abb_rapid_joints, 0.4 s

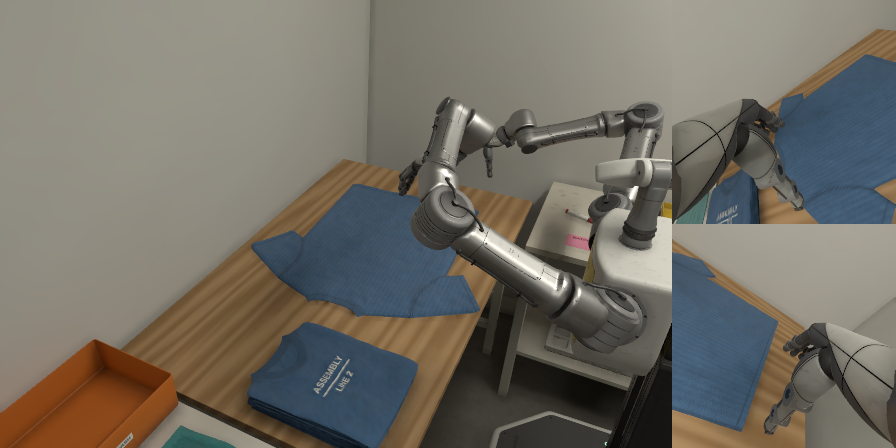R joints 64 118 -73 122 78 -34 43, 537 -566 174, 15 3 -99, 98 -11 14, 104, tips 9 -10 133, 25 112 135, 6 113 135, -11 113 131. L joints 113 35 -64 88 -100 97 -105, 558 -73 324, 0 0 -100, -100 0 0, 104, tips 9 10 133, 25 -112 135, 6 -113 135, -11 -113 131. Torso joints 554. Base. Camera 206 1239 1073, 36 -76 -54, -90 -43 -1
T_ROB_R: MoveAbsJ [63.8,118.1,-72.7,121.9,77.8,-34.2,43.2], vmax, fine, tool0;
T_ROB_R: g_MoveTo 103.7;
T_ROB_R: Set_thumb [8.8,-10.0,133.1];
T_ROB_R: Set_index [24.9,112.3,134.9];
T_ROB_R: Set_middle [6.5,112.7,135.3];
T_ROB_R: Set_ring [-11.4,113.2,131.3];
T_ROB_L: MoveAbsJ [113.0,35.3,-64.0,87.6,-100.3,97.4,-104.7], vmax, fine, tool0;
T_ROB_L: g_MoveTo 103.7;
T_ROB_L: Set_thumb [8.8,9.9,133.1];
T_ROB_L: Set_index [24.9,-112.5,134.8];
T_ROB_L: Set_middle [6.5,-112.6,135.3];
T_ROB_L: Set_ring [-11.4,-113.2,131.3];
Set_torso [553.9];
Set_base [0.0,0.0,0.0];

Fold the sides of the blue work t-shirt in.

T_ROB_R: MoveAbsJ [64.8,116.2,-73.1,122.5,85.2,-40.9,32.7], vmax, fine, tool0;
T_ROB_R: Set_thumb [8.8,-9.9,133.1];
T_ROB_R: Set_index [24.9,112.2,134.9];
T_ROB_R: Set_middle [6.5,112.7,135.4];
T_ROB_R: Set_ring [-11.4,113.0,131.4];
Set_base [-0.1,-0.1,0.0];
